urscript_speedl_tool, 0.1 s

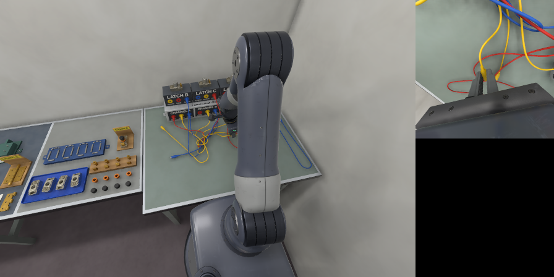R 128 673 501, 21 98 3, -20 1 98, 11. Base. Camera 753, 0 82 57, 100 0 0

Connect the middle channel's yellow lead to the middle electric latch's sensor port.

speedl(in_tool([0.032, 0.171, -0.089, -0.31, 0.01, -1.47]), a=5)
rq_move(255)
set_base([0.000, 0.000, 0.00])
